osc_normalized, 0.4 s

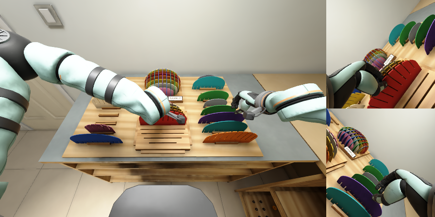R 420 -280 1010, 12 0 -99, 99 0 12, 10, tips 12 27 105, 18 50 105, 3 49 105. L 425 -1 985, 8 -1 -100, -99 13 -8, 0, tips 15 -36 102, 18 -46 103, 5 -44 102. Base. Head 0 45. Camera 135 -2 1369, 62 0 -78, 0 -100 0

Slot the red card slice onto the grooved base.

[0.000, 0.000, 0.000, 0.000, 0.000, 0.000, 0.76, 0.000, 0.000, 0.000, 0.000, 0.000, 0.000, 0.000, 0.000, 0.000, -0.001, 0.019, -0.030, -0.034, 0.002, 0.000, 1.00, 0.000, 0.000, 0.000, 0.000, 0.000, 0.000, 0.000, 0.000, 0.000, 0.000, 0.000, 0.000, 0.000, 0.000]
